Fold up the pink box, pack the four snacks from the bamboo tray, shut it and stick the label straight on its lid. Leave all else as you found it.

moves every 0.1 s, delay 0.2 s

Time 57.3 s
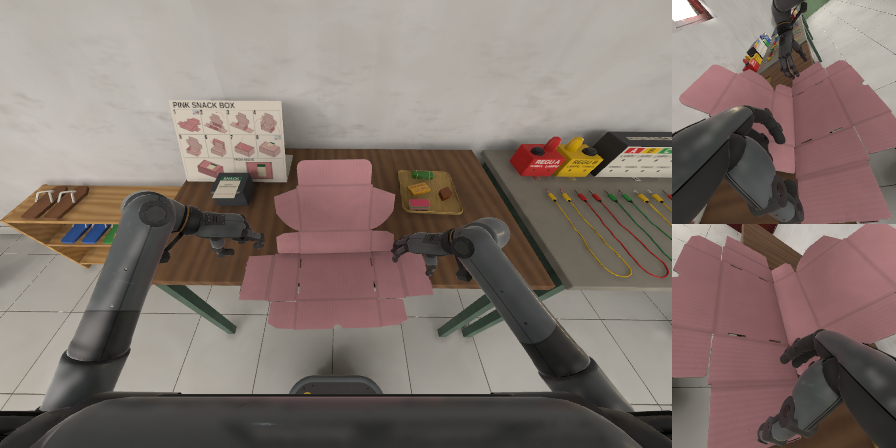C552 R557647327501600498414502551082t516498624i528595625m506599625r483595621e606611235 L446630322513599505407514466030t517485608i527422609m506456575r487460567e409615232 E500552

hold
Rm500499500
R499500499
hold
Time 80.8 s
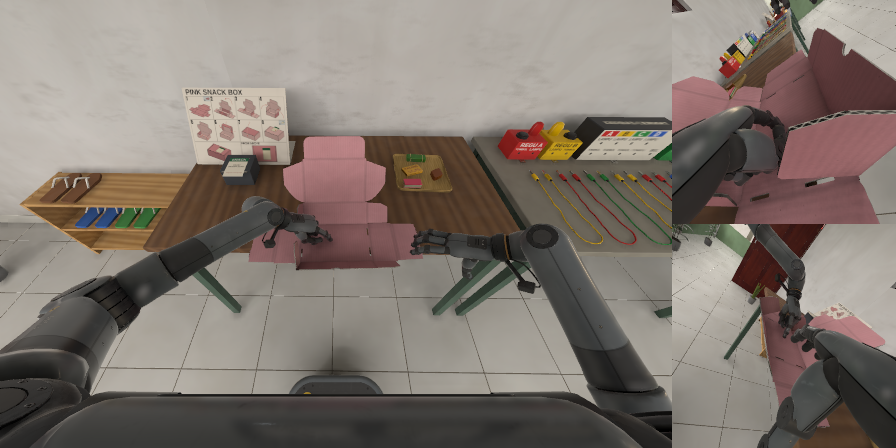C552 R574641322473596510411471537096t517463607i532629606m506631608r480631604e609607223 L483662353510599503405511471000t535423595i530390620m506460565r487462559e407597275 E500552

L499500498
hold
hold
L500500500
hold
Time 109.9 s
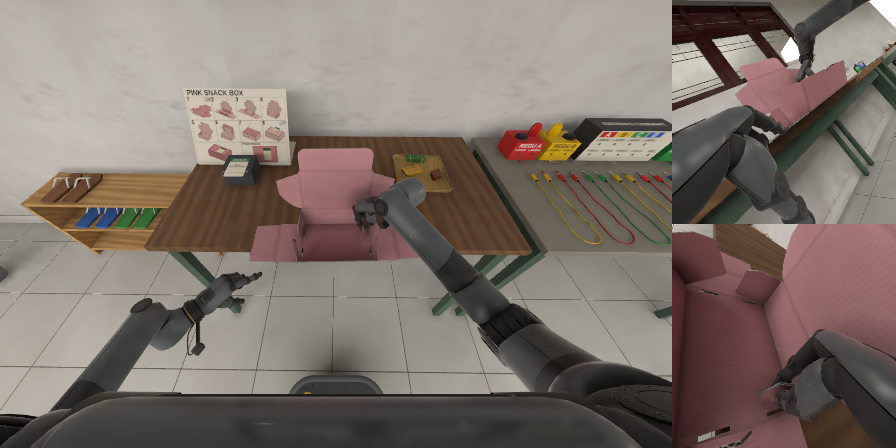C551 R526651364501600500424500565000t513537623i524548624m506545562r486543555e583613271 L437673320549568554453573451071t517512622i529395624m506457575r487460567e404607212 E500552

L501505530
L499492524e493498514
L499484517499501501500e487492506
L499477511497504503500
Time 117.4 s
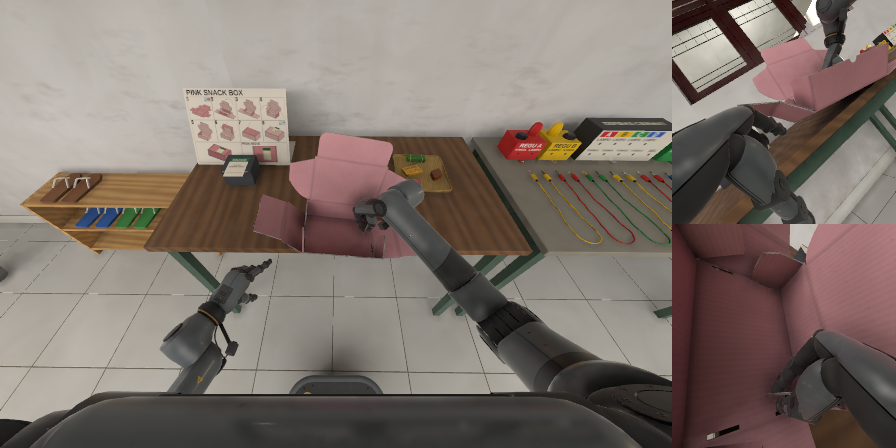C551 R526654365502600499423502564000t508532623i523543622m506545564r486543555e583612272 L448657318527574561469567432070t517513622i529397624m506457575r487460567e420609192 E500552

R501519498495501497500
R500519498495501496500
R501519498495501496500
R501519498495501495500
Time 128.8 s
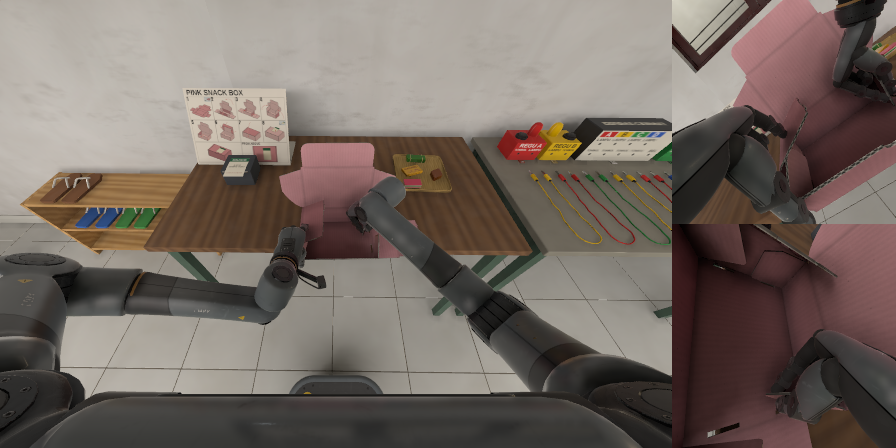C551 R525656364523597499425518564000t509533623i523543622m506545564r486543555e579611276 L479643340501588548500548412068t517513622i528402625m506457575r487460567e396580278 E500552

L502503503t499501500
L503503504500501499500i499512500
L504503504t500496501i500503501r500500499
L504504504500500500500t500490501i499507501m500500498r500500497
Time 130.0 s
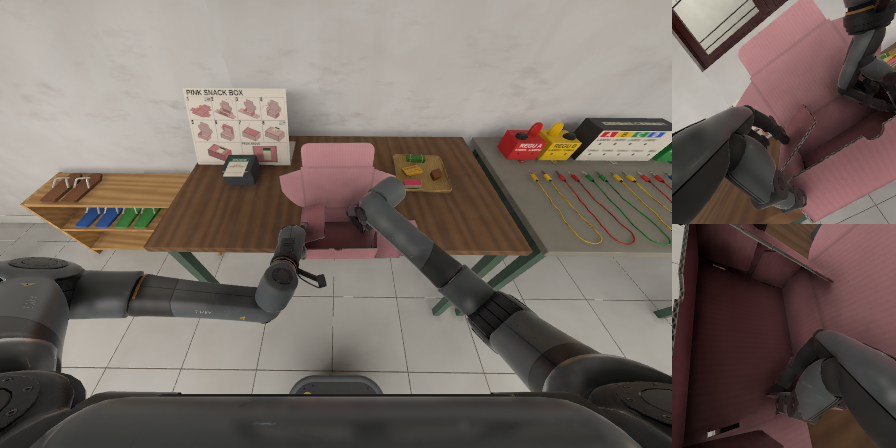C551 R525656365523597499425518564000t509533623i523543622m506545564r486543555e579611276 L480642341505585552504552415039t516491625i527415626m506456569r487460560e397582277 E500552

L504503504i500504500m500499499r500498500
L503503504500500500500r500499501
Lt501499500m500500501
hold
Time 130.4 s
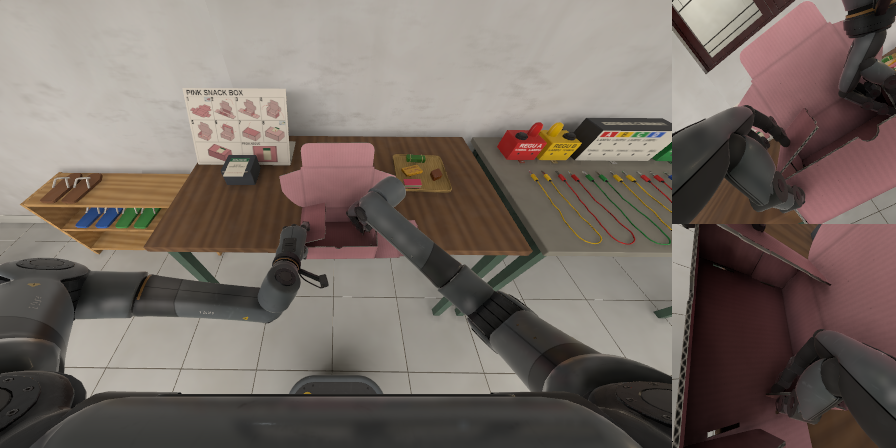C551 R525656365523597499425518564000t509533623i523543622m506545564r486543555e579611276 L480642342505584554505554416036t516490624i527419625m506456566r487459558e397583278 E500552

L502503503499501500500t501500500i500501500
Lt500502500i500499500
Li500498500m500500502r500500501
Lt500503500r500501502
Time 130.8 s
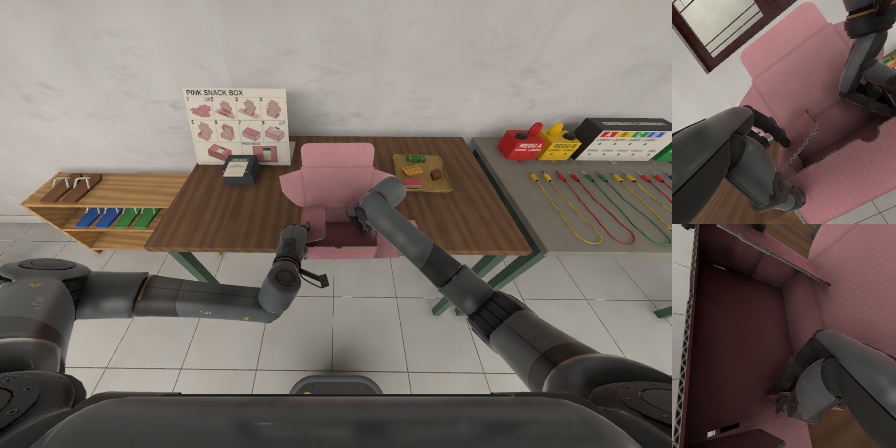C551 R525656365523597499425518564000t509533623i523543622m506545564r486543555e579611276 L481642342506584554505554416037t517491624i527419625m506456567r487458560e397583278 E500552

Lm500500503r500501503
Lt501497500i500503500
Lt501495500i500504500m500500501r500499500
L502504503496504500500m500500499
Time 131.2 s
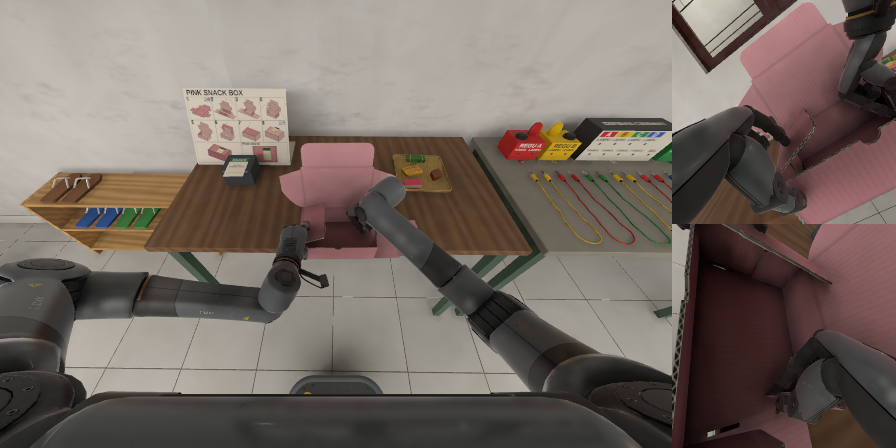C551 R525656365523597499425518564000t509533623i523543622m506545564r486543555e579611276 L481642342506584554505554416041t516494624i527417625m506456570r487459562e397583278 E500552

L502505503493508500500i500504500r500500499
L503504503492509500500
L504505504491509500500t500495500i499507499e495484503
L505506504490509501500t500495500
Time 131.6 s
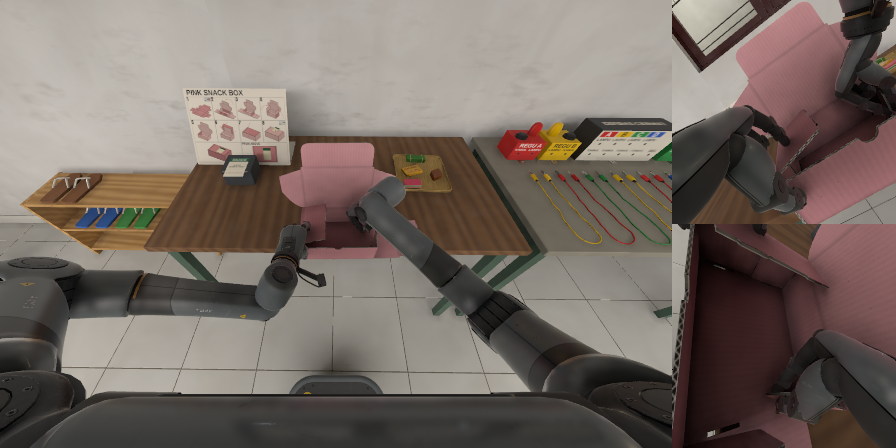C551 R525656365523597499426518564000t509533623i523543622m506545564r486543555e579611276 L481642342510586549500550413038t517491624i527417625m506456569r487459562e395579277 E500552

L505506504490508501500t500495500i499508500
L504505504493506501500t500495500
L502504503496503500500t501494500i500508500
Lt501492500i499509499m500500499r500500499
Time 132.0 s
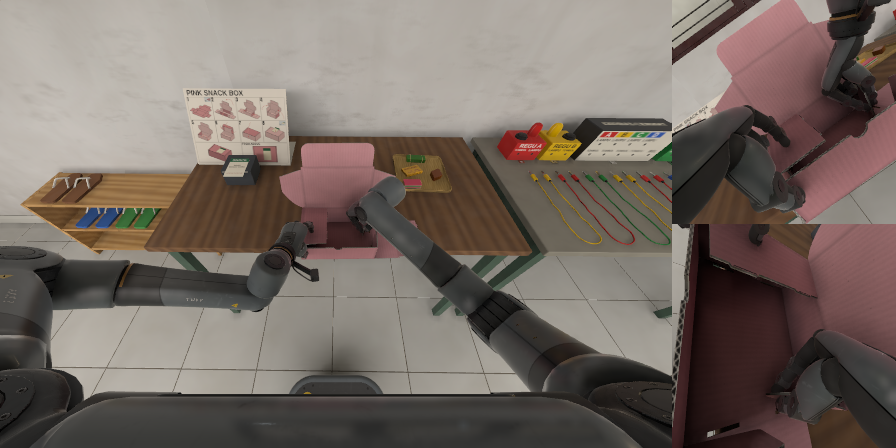C551 R525656365523597499426518564000t509533623i523543622m506545564r486543555e579611276 L482643342514591538490539409035t516489624i527420625m506456569r487459561e394574278 E500552

Lt501491499i499510498m500500498r500499498
Lm500500497r500499497
Lt500496499i499508499
L501504503498500501500t500498500
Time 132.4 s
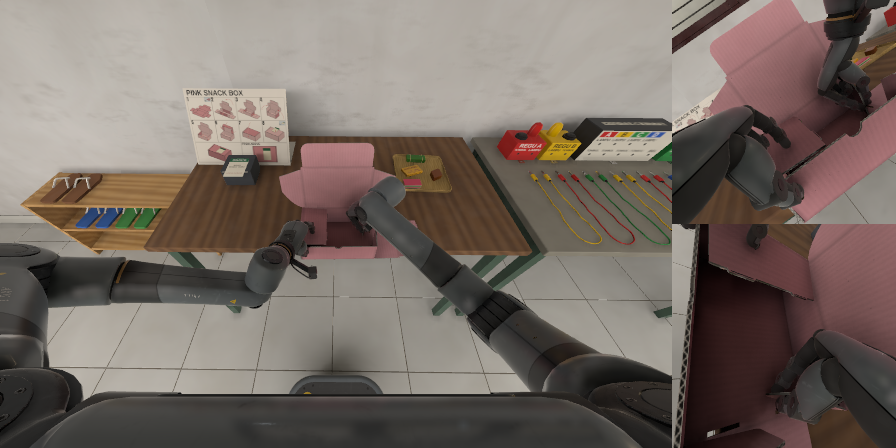C551 R525656365523597499425518564000t509533623i523543622m506545564r486543555e579611276 L482643342515592537489538408028t517484623i526423624m506456568r487458560e393574278 E500552

L500505504493500501500i499505500
L500506504486499500500m500500501r500500501
L501508505483499500500t501499500m500500502r500501502
L502509505483499500500m500500503r500501503
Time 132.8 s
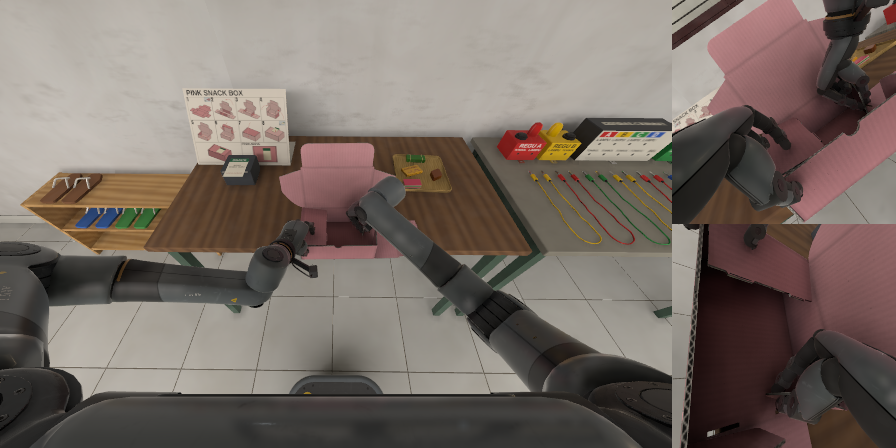C551 R525656365523597499425518564000t509533623i523543622m506545564r486543555e579611276 L483643342514593534489535407027t517483623i526424624m506456566r487458558e394573279 E500552

L500507504487497498500i500503500m500500503r500501503
L499505503492495496500t499500500i500502500m500500503r500500503
L497505502495493494500m500500503
L497505502495493494500i500501500r500500502e498500498
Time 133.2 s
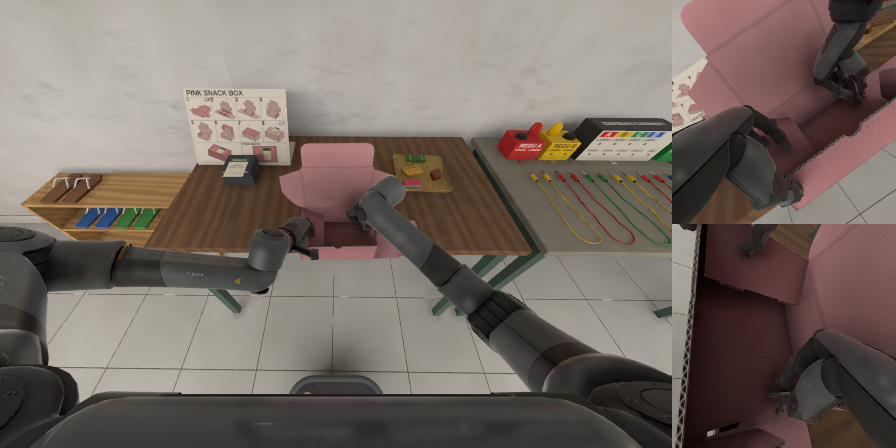C551 R525656365523597499425518564000t509533623i523543622m506545564r486543555e579611276 L483645343515598514492515402026t517483623i526426625m506456569r487459561e394569282 E500552

L497504503t501500500m500500502e499498500
L498503503498498499500e499498500
Lr500500501
hold
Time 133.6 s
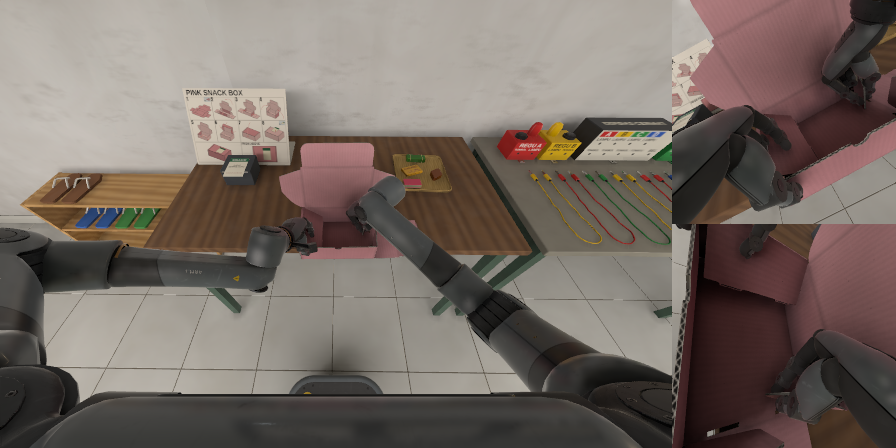C551 R524655365523597499425518564000t509533623i523543622m506545564r486543555e579611276 L482645342522597510501510401028t516485623i526425625m506456572r487459564e394569281 E500552

hold
L498503502498498496500i500501500m500500501r500500501
L498502501496496492500i500499500m500500502
L497502501494495490500i500499500r500500502
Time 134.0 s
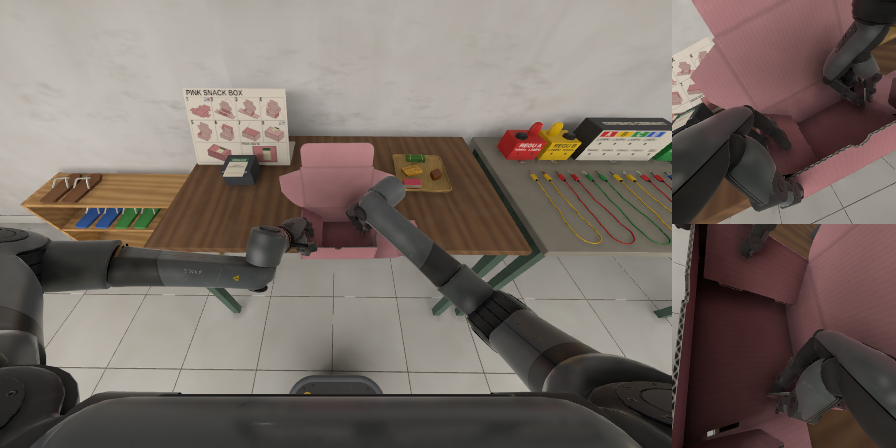C551 R525655365523597499425518564000t509533623i523543622m506545564r486543555e579611276 L483645342523597510501510400028t517485623i526425625m506456573r487459565e394569281 E500552

L497502501493494489500
L496503501494494488500
L496503502494494489500
L494503502496495493500
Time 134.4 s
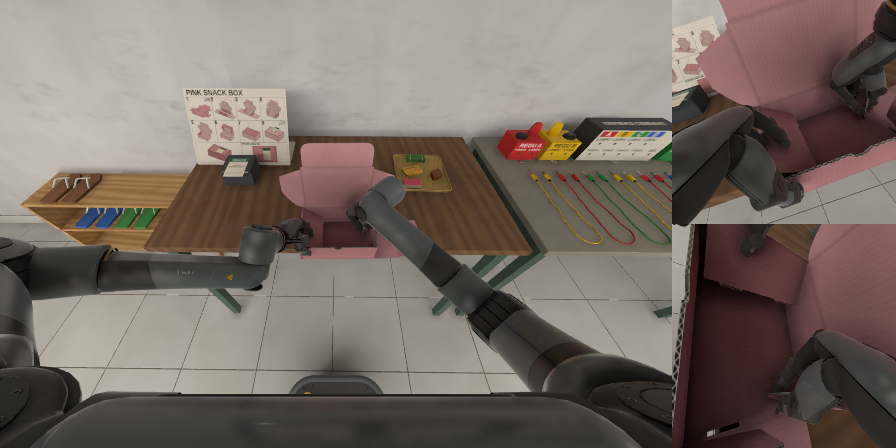C551 R525655364523597499425518564000t509533623i523543622m506545564r486543555e579611276 L482645341540592505510501401029t517484623i526422625m506456575r487459567e391570276 E500552

L493503502
L494506502i500502500
L496507503
L497507503i500502500
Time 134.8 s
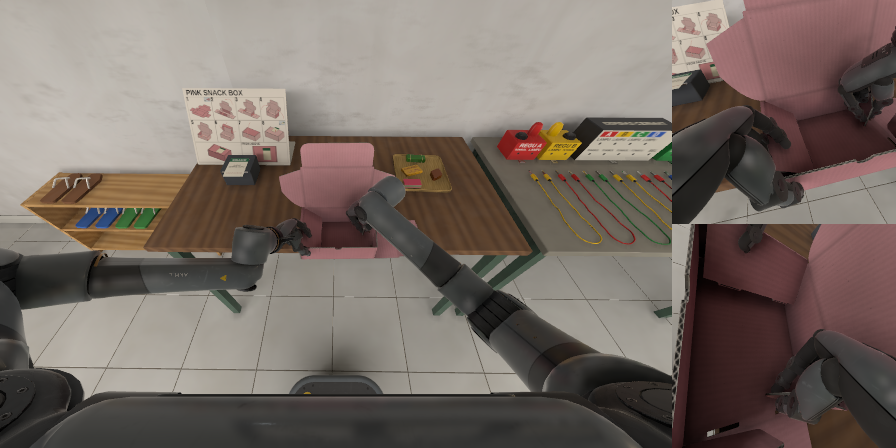C551 R525655365523597499425518564000t509533623i523543622m506545564r486543555e579611276 L481645341546589504514497401029t517484623i526422625m506456575r487459567e389570274 E500552

Li500502500
hold
L499504502
hold
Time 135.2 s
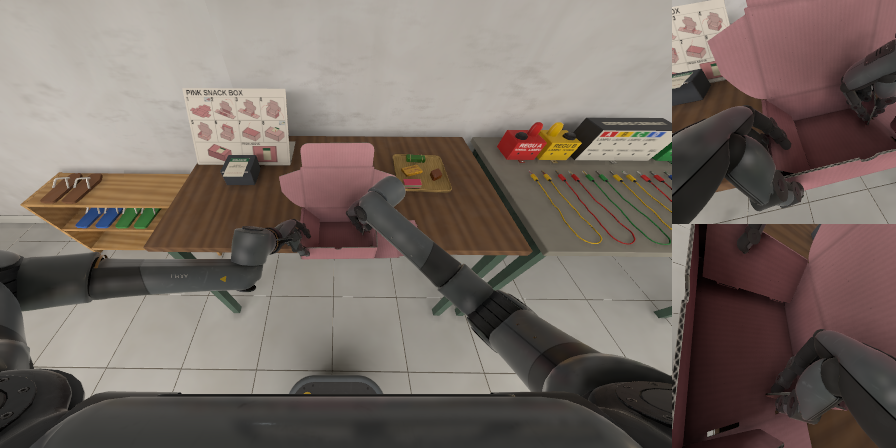C551 R525655365523597499425518564000t509533623i523543622m506545564r486543555e579611276 L481646341545589504514497401028t517484623i526423625m506456575r487459567e389570274 E500552

L499506502
L499508502
L499509502
L499509501
L499509501498500500500
L499510501i500499500m500500501
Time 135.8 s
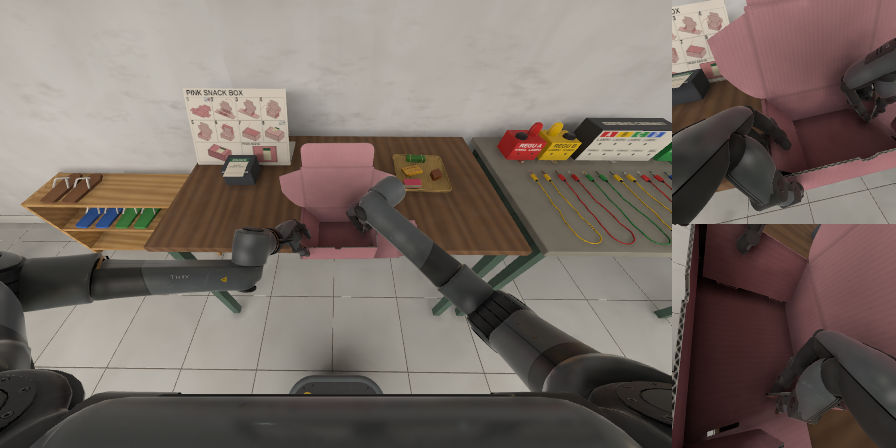C551 R525656365523597499425518564000t509533623i523543622m506545564r486543555e579611276 L481646342545589504514498401028t517484623i526424625m506456574r487459567e389571274 E500552

Lm500500502
hold
hold
Lt500495500i500505500m500500501
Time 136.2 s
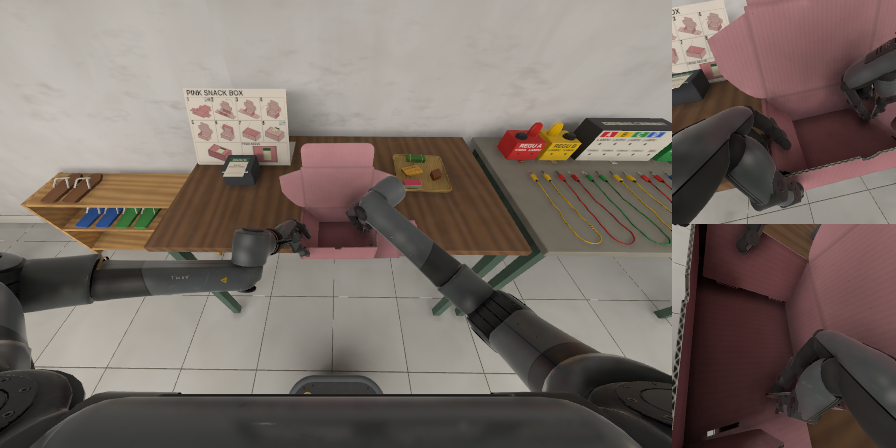C551 R525656365523597498425518564000t509533623i523543622m506545564r486543555e579611277 L481646342545589505514498401028t517484623i526424625m506456574r487459567e389571274 E500552

hold
Lt500495500
Lt500501500i500505500
Li500506500
hold
Lt500498500i500503499
Lt500493499i499507498m500499500r500500499
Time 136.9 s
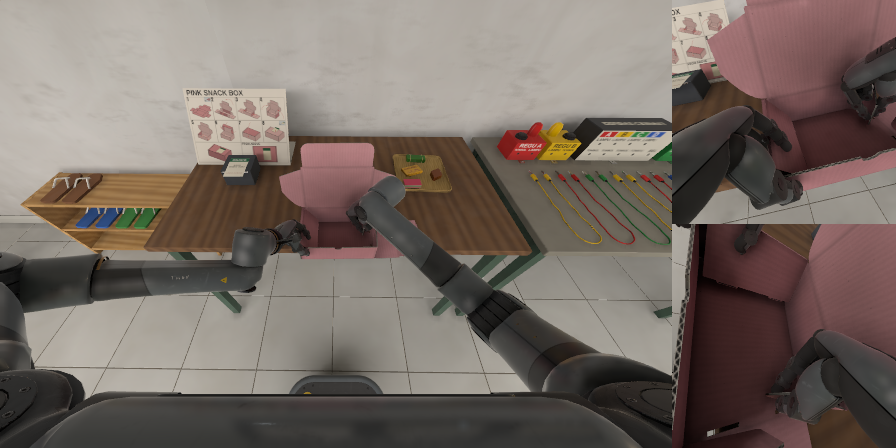C551 R525655365523597499425518564000t509533623i523543622m506545564r486543555e579611276 L481646342545589505514498401024t517482623i526427626m506457574r487459567e389571274 E500552

Lt500491499i499510498m500500497r500500497
hold
Lt500493499m500500497r500500497
Lt500494499i499506499m500500497r500500497
Lt500494499m500500497r500500497
